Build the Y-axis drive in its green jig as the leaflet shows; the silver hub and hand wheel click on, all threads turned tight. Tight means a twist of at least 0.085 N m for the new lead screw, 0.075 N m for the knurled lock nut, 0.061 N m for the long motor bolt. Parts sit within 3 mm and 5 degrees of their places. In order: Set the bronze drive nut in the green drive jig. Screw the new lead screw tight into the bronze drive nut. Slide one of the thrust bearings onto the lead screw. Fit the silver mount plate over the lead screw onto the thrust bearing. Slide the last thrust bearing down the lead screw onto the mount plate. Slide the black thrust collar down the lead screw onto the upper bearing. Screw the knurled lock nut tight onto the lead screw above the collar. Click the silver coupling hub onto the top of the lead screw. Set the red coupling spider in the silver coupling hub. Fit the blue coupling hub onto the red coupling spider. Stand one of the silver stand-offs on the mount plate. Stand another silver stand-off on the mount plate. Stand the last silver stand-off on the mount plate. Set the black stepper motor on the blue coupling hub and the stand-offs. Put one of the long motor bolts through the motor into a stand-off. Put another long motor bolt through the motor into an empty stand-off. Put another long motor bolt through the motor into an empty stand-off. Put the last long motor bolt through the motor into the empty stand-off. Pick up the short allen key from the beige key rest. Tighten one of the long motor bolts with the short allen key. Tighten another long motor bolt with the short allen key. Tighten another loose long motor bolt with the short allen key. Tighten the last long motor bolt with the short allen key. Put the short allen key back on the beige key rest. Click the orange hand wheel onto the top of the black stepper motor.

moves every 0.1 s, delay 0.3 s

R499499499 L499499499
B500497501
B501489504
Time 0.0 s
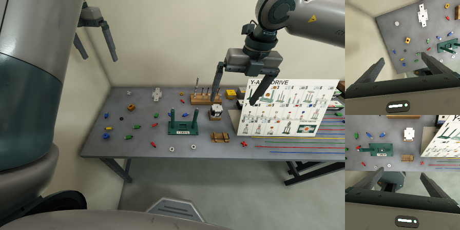C550 R554578335500600500599500485128e631524302 L422564387500600500599500484128e471477320 E509550

B501477509
B502465513
R505500498 B502456516
B503448518
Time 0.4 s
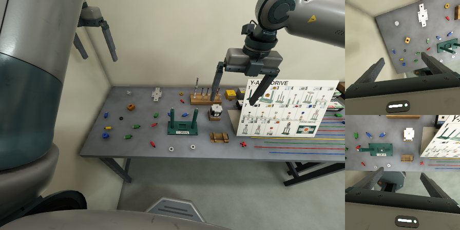C550 R554578335500600500599500485128e632524302 L422564387500600500599500484128e472477320 E509550

B503442521
B504437523
L500500499 B504435524
B505435524
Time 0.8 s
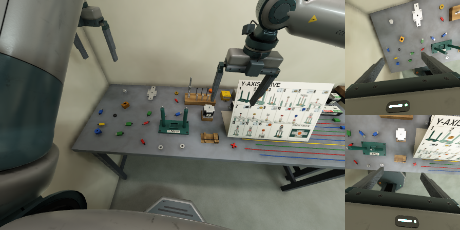C549 R554578335500600500599500485128e629524301 L422564387500600500599500484128e469477321 E509550

B504437524
B504440522
B503446520
B503454517
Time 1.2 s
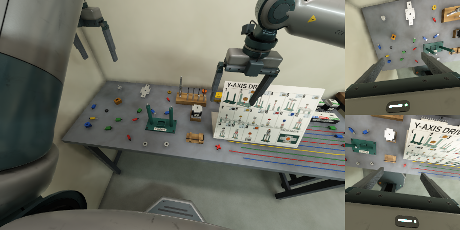C549 R554578335500600500599500485128e631524302 L422564388500600500599500484128e471477320 E509550

B502463514
B501473510
B500484506
hold
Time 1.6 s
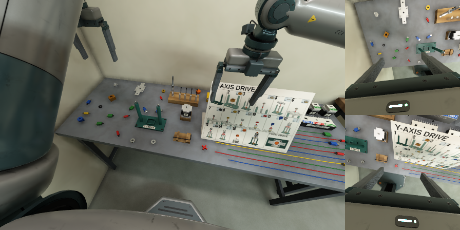C549 R554578335499600500599500485128e628524302 L421564387499600500599501484128e468477321 E509550

hold
hold
hold
hold
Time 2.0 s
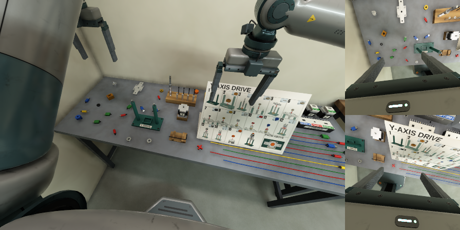C549 R553578335500600500599500485128e630524303 L421564387499600500599501484128e470477320 E509550

hold
hold
hold
hold
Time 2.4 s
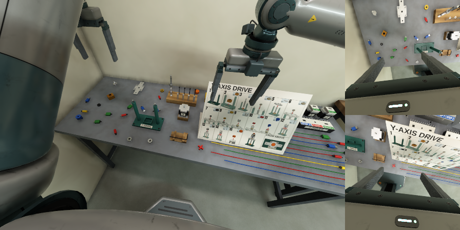C550 R554578335500600500599500485128e631524302 L422564387500600500599500484128e471477320 E509550

E500496
E500477
E500446
E500413
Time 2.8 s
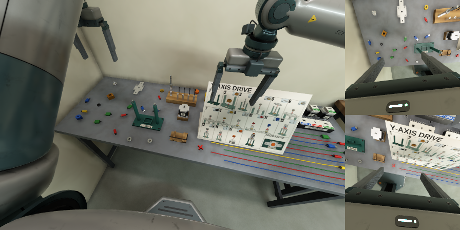C549 R554578335500600500599500485128e631524302 L422564387500600500599500484128e471477320 E509550

E500389
E500381
E500391
E500418
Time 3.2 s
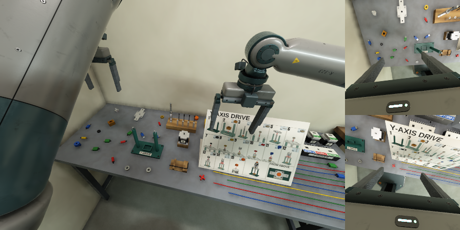C535 R554583331500600500599500485128e631529298 L422569384500600500599500484128e471483316 E509536

hold
hold
hold
hold
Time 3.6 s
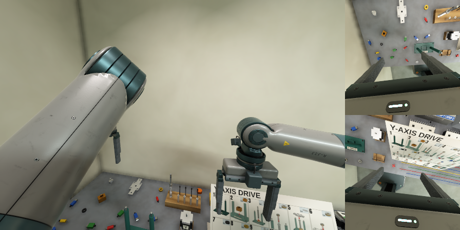C512 R554594328500600500599500485128e631540295 L422580380500600500599500484128e471493313 E509512

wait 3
E500505
E500526
E500557
E500590
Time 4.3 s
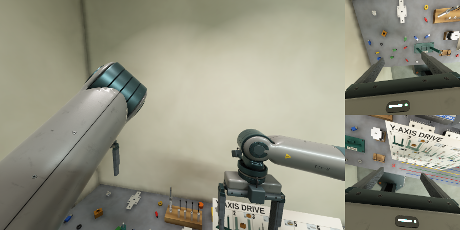C508 R554595328500600500599500485128e631542295 L422582380500600500599500484128e471495313 E509508

E500613
E500619
E500607
E500578
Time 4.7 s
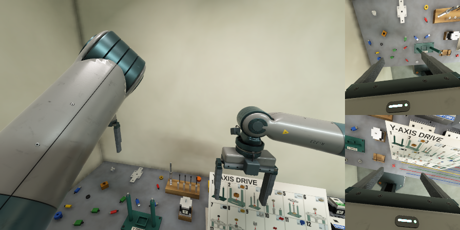C519 R554590328500600500599500485128e631537295 L422577381500600500599500484128e471490314 E509519

hold
hold
hold
hold
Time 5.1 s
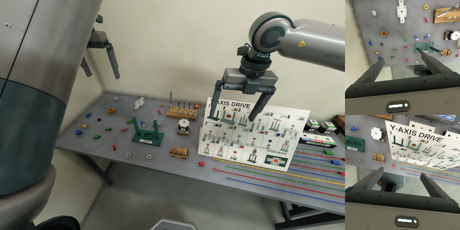C546 R554579334500600500599500485128e631526301 L422566386500600500599500484128e471479319 E509546

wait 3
L499499499
L495497499500500501500
L488492499499500503500
L478486499498500506500
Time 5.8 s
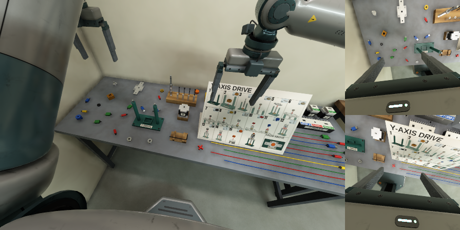C550 R554578335500600500599500485128e631524302 L422564387500600500599500484128e471477320 E509550

L467480498497500509500
L457472497496500513500
L448463495495500516500
L442454492494499519500
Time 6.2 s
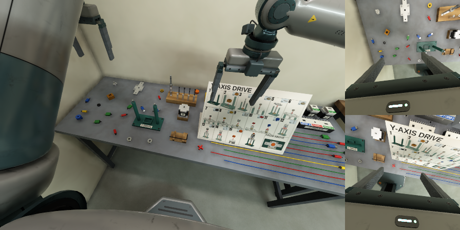C550 R554578335500600500599500485128e631524302 L417561387495600498599505484128e470478321 E509550

L437445489492498523500e492516515
L435435485490497526500e492518517
L437424481488495529500e491520518
L443413478487494532500
